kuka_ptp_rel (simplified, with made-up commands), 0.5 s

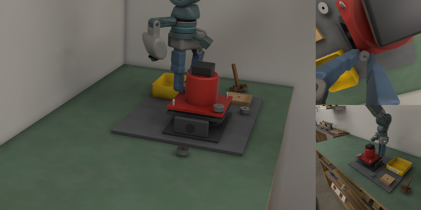R joints -7 49 84 1 47 28, 663 75 87, 0 1 -100, 36 93 1, 24. Torso joints 256. Camera 40 1086 488, 53 -77 -36, -82 -58 4

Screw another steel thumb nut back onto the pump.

PTP_REL {A1 0.93, A2 0.22, A3 -0.44, A4 -0.12, A5 0.43, A6 44.69}
GRIP(33.8)
